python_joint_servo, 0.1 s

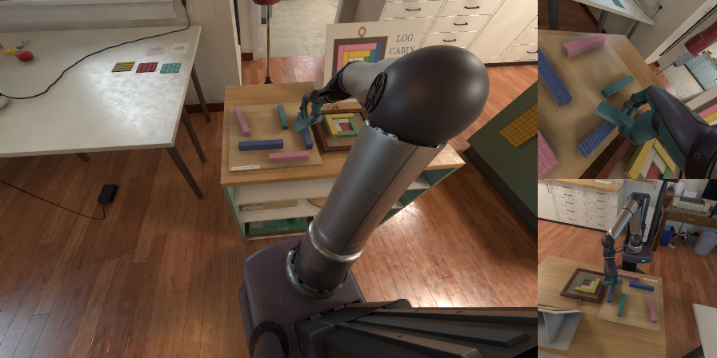R joints 42 18 13 97 32 42 -64, 531 -173 85, 0 1 -100, 97 24 1, 19, tips 15 30 124, 24 64 125, 7 65 125, -10 42 56, -22 42 51. Torso joints 406. Base. Camera 9 133 560, 53 -15 -83, -28 -96 0
arm.servo_j([0.727, 0.308, 0.232, 1.695, 0.566, 0.737, -1.112])
arm.gripper.move(0.019)
arm.move_thumb(0.015, 0.030, 0.124)
arm.move_index(0.024, 0.064, 0.125)
arm.move_middle(0.007, 0.065, 0.125)
arm.move_ring(-0.010, 0.042, 0.056)
arm.move_little(-0.022, 0.042, 0.051)
torso.move(0.406)
base.move(0.000, 0.000, 0.000)

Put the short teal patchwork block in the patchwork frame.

arm.servo_j([0.807, 0.279, 0.159, 1.727, 0.578, 0.720, -1.074])
arm.gripper.move(0.004)
arm.move_thumb(0.016, 0.043, 0.121)
arm.move_index(0.023, 0.058, 0.124)
arm.move_middle(0.006, 0.060, 0.123)
arm.move_ring(-0.010, 0.042, 0.057)
arm.move_little(-0.021, 0.042, 0.051)
